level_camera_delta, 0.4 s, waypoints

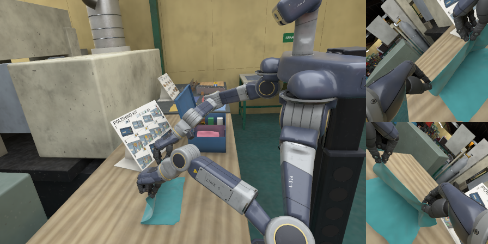R -129 480 790, -20 98 -4, -96 -20 -20, 0, tips 17 41 124, 21 57 126, 4 49 126, -12 47 122, -27 49 109. L -149 482 597, -19 98 8, 89 21 -40, 0, tips 14 -40 126, 17 -52 126, 6 -45 63, -10 -43 56, -22 -42 51. Base. Camera 603, -3 35 94, 100 8 0

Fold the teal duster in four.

R526521497499499505501t500518492i499489496m500494497r500500500l500500500 L528522497502499504500t503477492i503520491m500500500r500500500l500500500 B500500500
